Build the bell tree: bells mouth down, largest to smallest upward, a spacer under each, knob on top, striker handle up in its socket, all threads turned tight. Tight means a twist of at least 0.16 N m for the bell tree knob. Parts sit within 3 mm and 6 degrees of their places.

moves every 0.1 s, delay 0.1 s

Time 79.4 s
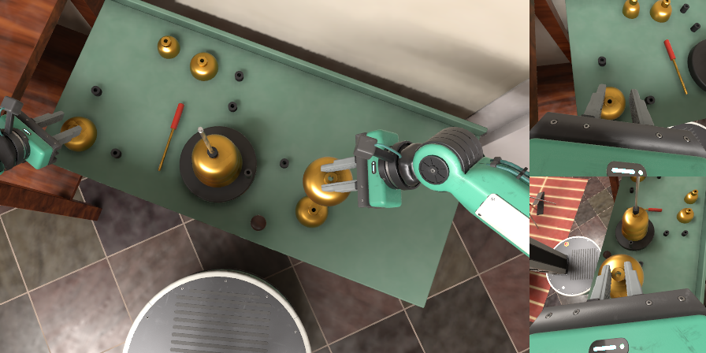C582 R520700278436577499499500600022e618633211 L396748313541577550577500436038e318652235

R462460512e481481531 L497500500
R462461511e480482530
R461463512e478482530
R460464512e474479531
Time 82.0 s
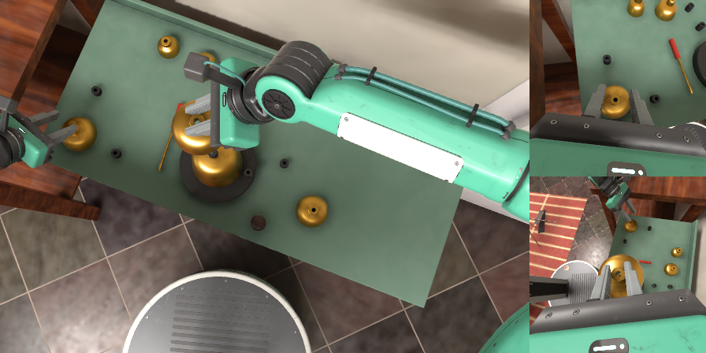C582 R469676294436577499499500600022e585616249 L395749313541577550577500437038e317651235

R501515499
R501513498e498506503
R501509498
R501506498
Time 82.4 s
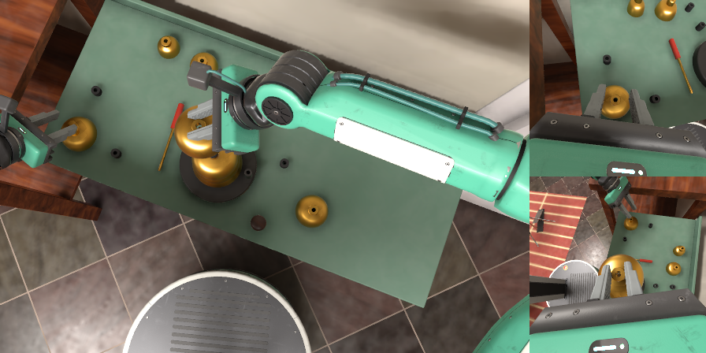C582 R470682294436577499499500600022e585619250 L395749313541577550577500437038e318651235

R501505499
R501502499
hold
hold
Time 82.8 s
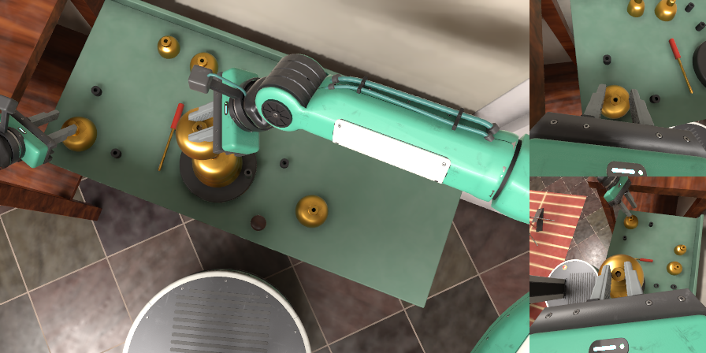C582 R470684294436577499499500600022e584620250 L395749313541577550577500437038e318651235

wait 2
R501508499
R501519499
R501532499e496518506
R501540498e494520507
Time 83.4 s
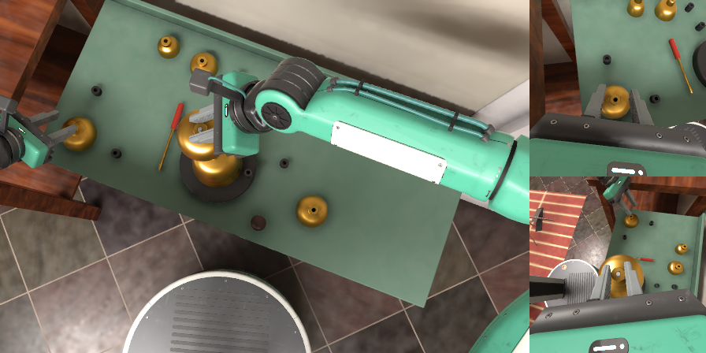C582 R469688294436577499499500600022e584622251 L395749313541577550577500437038e318651235

R501547498e494524507
R501550498e493529507
R502551498e494531506
R502548498e493531505
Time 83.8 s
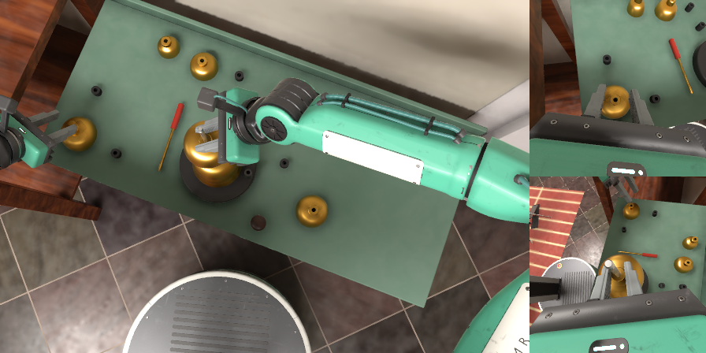C582 R469708294436576499499500600022e582632254 L395749313541577550577500437038e317651234

R502540499e493528504
R501531498e494521503
R501519499e495515502
R501511498
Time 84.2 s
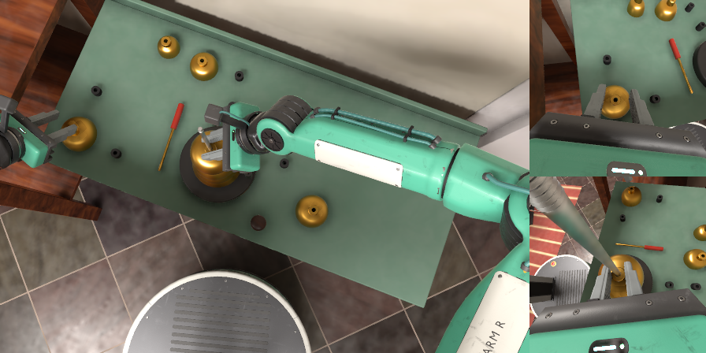C582 R470725294436576499499500600022e579642255 L395749313541577550577500437038e318651235

R501504499
R501501498
hold
hold
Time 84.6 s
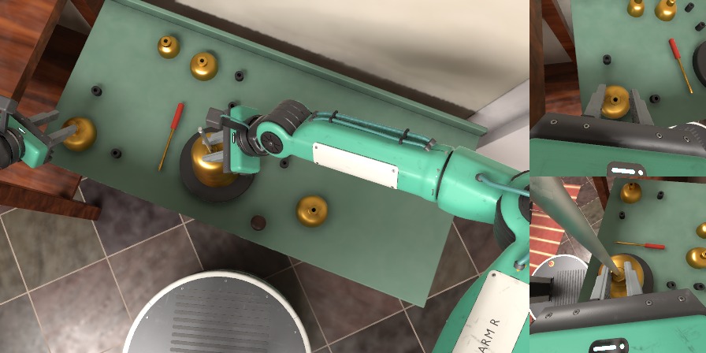C582 R469728294435576500499500600022e579644255 L395749313541576550577500437038e318651235

R501501498500500499514
hold
hold
hold
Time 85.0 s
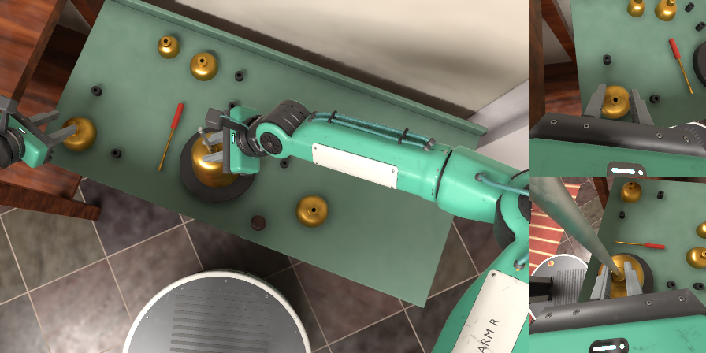C582 R469728294436577500499499600022e579644255 L395749313541577550577500437038e318651235

hold
hold
R502498499
R509496499
R518494499
